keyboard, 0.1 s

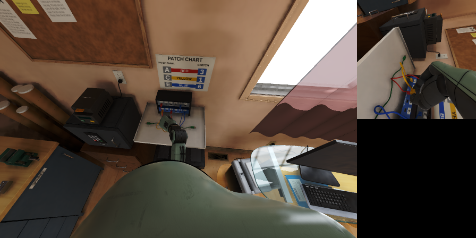R -50 686 471, 29 68 67, -90 -5 43, 1, tips 20 42 149, 23 70 151, 8 54 75, -14 51 67. Head -15 54. Camera 826, 0 81 59, 100 0 0

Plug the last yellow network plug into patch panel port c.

> a3 r6 w23 q3 x1
